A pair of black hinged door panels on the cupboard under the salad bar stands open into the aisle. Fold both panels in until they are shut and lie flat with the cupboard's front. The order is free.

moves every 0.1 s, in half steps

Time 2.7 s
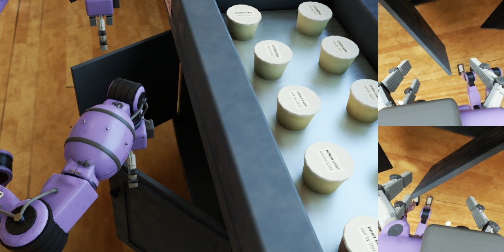C547 R476721423500600500519500402128e443672347 L444704539500600500519500402128e371666575

R500500500500500500468 L500500500500500500468
R496500493501500498500 L495504511501502498500
R491498479502498492460 L487512530500504494460
R486496467503496488460 L478520548501506490460
R484496460504494485460 L474528561501508488460
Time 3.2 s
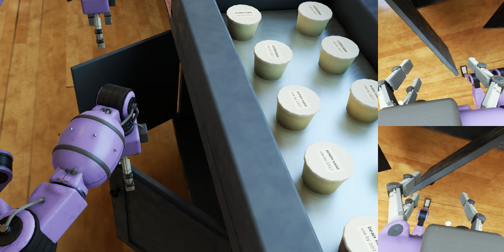C547 R474720418507600502521500402090e439672341 L440708547506600500515499401115e363667576

R483500456505494483460 L472536569500510485460
R483506451505496483460 L471542573500510485460
R485512452505496483460 L473550571502510486460
R488520455505494483460 L476558568502510486460
R492532462505494483472 L483566562500510485460e433516495
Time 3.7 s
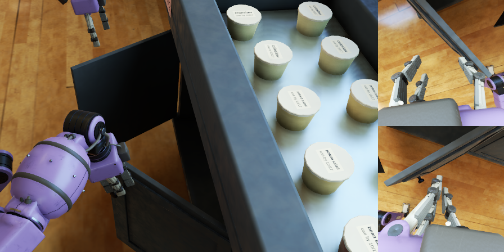C547 R470724405524597508526501403000e422672325 L433722566519598499505498400088e340672578

R496542470505494483500 L489574553501510484500e443518494
R502554478505494483500 L502580536502510484460e462512495
R508562486505494483500 L513584518502510486460e478506498
R512564493505494481500 L522582502500510485460
R515566500507496481500 L528578489501508484460
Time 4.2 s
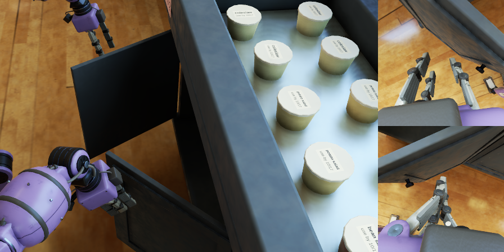C547 R472740401540590514532501405000e410672318 L436744573533594497495499400039e332674577

R517564505507496483500 L534566476502508486460
R521560512505494483500 L536554467501508490469
R522552519505494483500 L532536461500502492500
R521542522504496487500 L525514462500494492500
R519528528503500490500 L522502460500492494500
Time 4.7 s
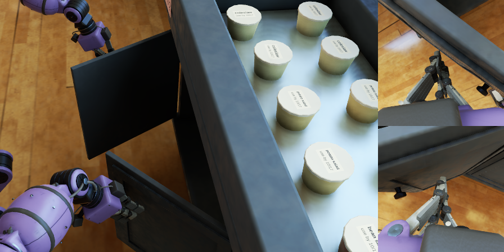C547 R477754405552583520536500407000e413677318 L444754563541591497493500400000e338674578

R520512533502504494500 L524500459500490494500
R519502535501506496500 L532502453498488491500
R521500537501506496500 L541500445499488489500
R526500541502506494500e546514530 L546500442501488490500
R532500547504506495500 L551500444501488490500
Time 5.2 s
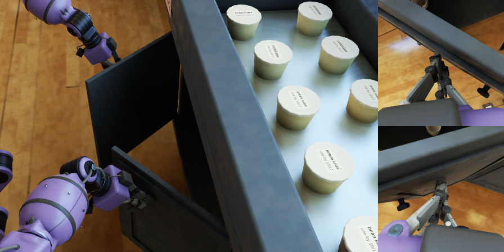C547 R484755416557580518531500405000e425682325 L454755550549587503505501400000e349674579

R537500552502508494500 L554502449498490491500
R541500553502508494500 L555500451499490489500
R545500552502508492500 L558500456501490490500e573500492
R548500549502506492500 L562502457501492490500e579500487
R551502548502506492500 L565502462501492490500e575498484
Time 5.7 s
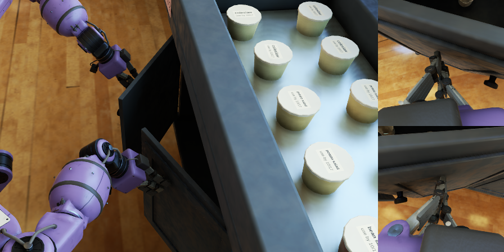C547 R496755430563576515524500403000e439689339 L471755537557582508514500401000e369674577

R552502544502506492500 L566502467503492490500
R553500540502504494500 L568500474503494488500
R552498536502502494500 L569500476501494488500
R549500533502502492500 L568500480501496490500
R547502526502502494500 L567500484503498490500
